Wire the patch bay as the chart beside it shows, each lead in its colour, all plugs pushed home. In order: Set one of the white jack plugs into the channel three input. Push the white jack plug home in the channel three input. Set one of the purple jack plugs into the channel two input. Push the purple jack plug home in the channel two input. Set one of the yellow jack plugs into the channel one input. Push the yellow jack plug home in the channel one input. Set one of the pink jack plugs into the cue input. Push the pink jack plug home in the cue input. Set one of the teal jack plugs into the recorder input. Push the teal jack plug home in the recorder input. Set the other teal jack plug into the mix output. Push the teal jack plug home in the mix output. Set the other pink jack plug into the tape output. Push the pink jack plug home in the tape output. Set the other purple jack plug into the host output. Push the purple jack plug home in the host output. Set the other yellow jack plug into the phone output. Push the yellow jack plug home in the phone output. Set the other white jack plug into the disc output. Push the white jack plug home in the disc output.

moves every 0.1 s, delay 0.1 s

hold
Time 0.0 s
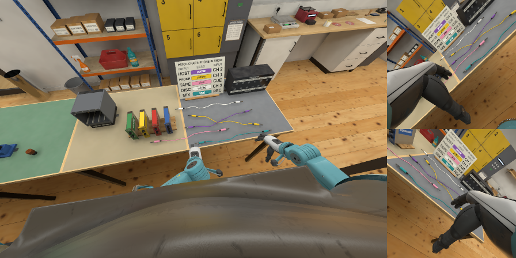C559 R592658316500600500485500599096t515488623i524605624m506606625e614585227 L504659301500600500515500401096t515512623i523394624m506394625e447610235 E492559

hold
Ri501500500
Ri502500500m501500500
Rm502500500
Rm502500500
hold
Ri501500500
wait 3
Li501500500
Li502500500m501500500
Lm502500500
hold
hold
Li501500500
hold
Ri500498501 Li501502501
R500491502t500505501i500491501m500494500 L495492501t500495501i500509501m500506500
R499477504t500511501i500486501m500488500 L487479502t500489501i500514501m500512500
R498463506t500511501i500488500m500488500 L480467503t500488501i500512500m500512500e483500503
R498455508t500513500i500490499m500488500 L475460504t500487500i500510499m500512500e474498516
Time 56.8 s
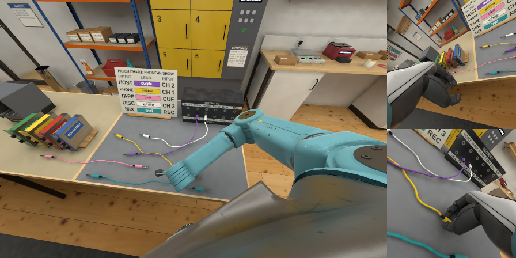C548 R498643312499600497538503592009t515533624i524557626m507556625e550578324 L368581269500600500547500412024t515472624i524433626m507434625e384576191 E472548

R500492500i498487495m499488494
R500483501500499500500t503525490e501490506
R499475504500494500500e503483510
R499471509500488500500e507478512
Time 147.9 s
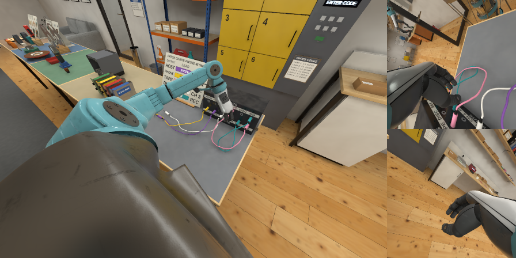C548 R639581205500600500581500558025t515527624i523566625m507567625e587537125 L537606367519594529452484586024t515473624i524433626m506434625e459572347 E555548

L492496489
hold
L500500499
hold
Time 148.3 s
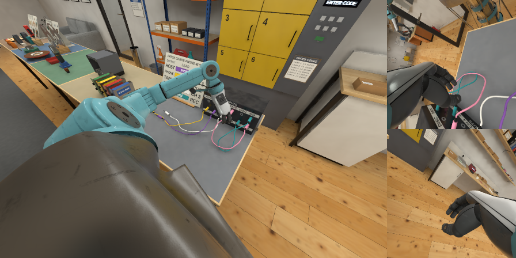C548 R639581205500600500581500558025t515527624i523566625m507567625e587537125 L534604363520594528452484586024t515473624i524433626m506434625e453571347 E555548

L500500500
B500501500
B499508501
B497521502
B495535504
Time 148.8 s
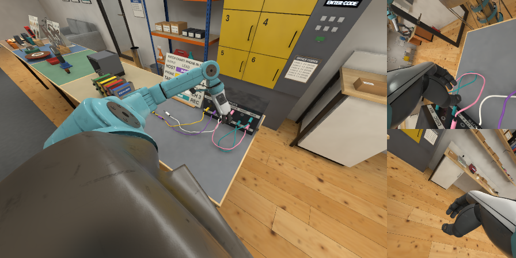C548 R639581205500600501581500558025t515527624i523566625m507567625e586537126 L534604363519594528452484586024t515473624i524433626m506434625e453571347 E555548

B493546506
B491553506
B491556506
B491555506
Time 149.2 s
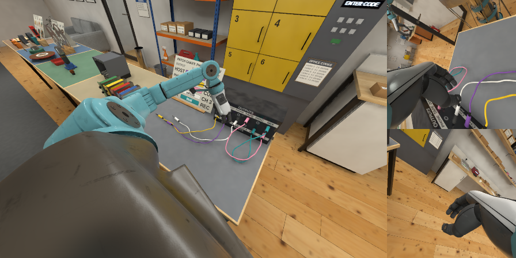C548 R639581205500600500581500558025t515527624i523566625m507567625e589537123 L534604363519594528452484586024t515473624i524433626m506434625e456571344 E555548

B492550506
B494541505
B496528504
B498513502
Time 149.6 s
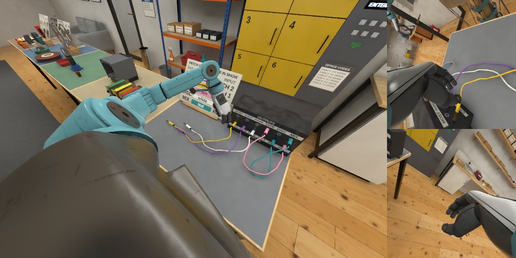C548 R639580205500600500581500558025t515527624i523566625m507567625e589537123 L535604362520594528452485586024t515473624i524433626m506434625e455571345 E555548

hold
hold
hold
hold
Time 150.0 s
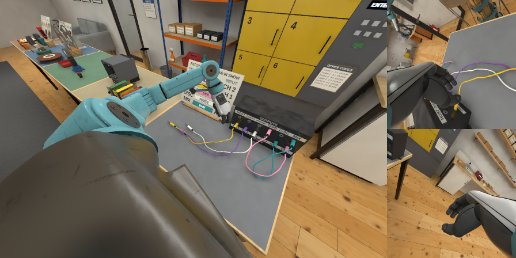C548 R639581205500600500581500558025t515527624i523566625m507567625e587537126 L534604363519594528452484586024t515473624i524433626m506434625e453571347 E555548

hold
hold
L499499498
L490498492500497500500
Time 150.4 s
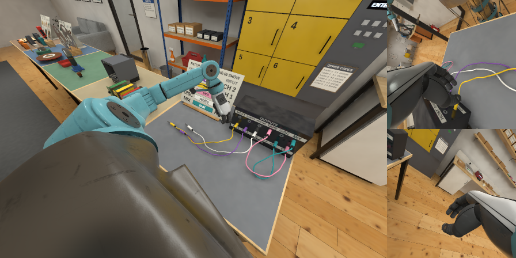C548 R639581205500600500581500558025t515527624i523566625m507567625e587537125 L534604363519594528452484586024t515473624i524433626m506434625e453571347 E555548

L479498487499492501500
L472503491497483502500
L471509498496474502500
L474512504495469502500
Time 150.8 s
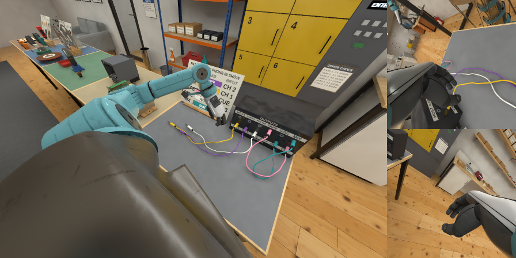C548 R639581205500600500581500558025t515527624i523566625m507567625e587537125 L525605359512595529437485576024t515473624i524433626m506434625e443567345 E555548

L476512507495469502500
L478512509495469501500e473485490
L479513509495469500500e478499486
L479514509494469500500e480512482
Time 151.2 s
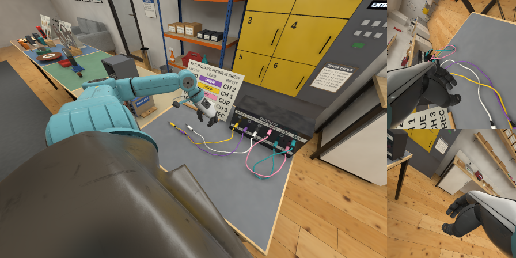C548 R639581205500600500581500558025t515527624i523566625m507567625e587537125 L514610362498597524409488540024t515473624i523433626m506434625e428559342 E555548

L479514509494469500500
L479513509495469499500
L479513509496469499500
L478513509496469498500
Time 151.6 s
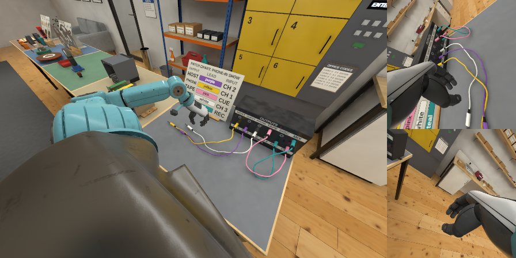C548 R639581205500600500581500558025t515527624i523566625m507567625e587537125 L505616365491599513400491496024t515473624i523433626m506434625e421566333 E555548

L478514510496469497500
L478516510496468497500
L477517510496468497500
L476519510497469496500
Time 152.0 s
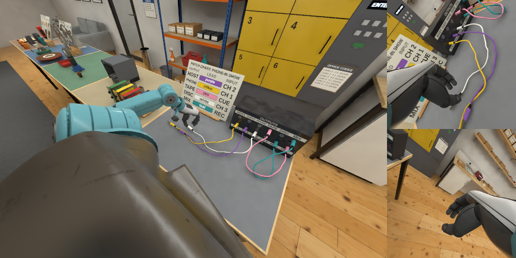C548 R639581205500600500581500558025t515527624i523566625m507567625e587537125 L496622369492600502413494452024t515473624i523433626m506434625e416575322 E555548

L476521509498472496500
L480523507499481498500
L485521506500490499500
L492513504
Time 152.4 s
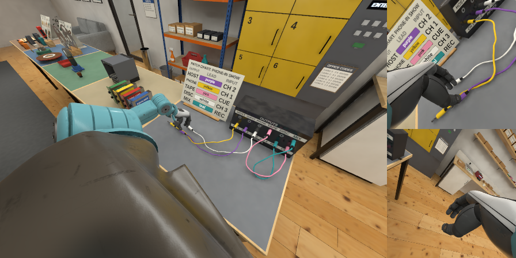C548 R639581205500600500581500558025t515527624i523566625m507567625e587537125 L486631373497600497434496425024t515473624i523433626m506434625e416584311 E555548

hold
hold
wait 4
L501499500
hold
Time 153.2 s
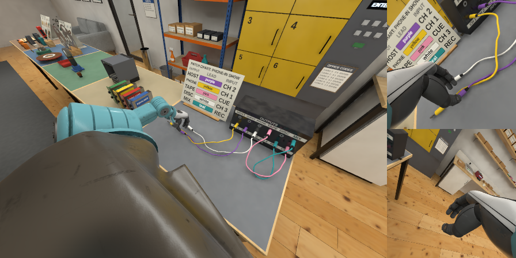C548 R639581205500600500581500558025t515527624i523566625m507567625e587537125 L485633373497600497435496424024t515473624i523433626m506434625e416585309 E555548

hold
hold
L500505500500498500500t500498500i500502500m500501500
L501510500500496500500t501494498i500504499m500502499
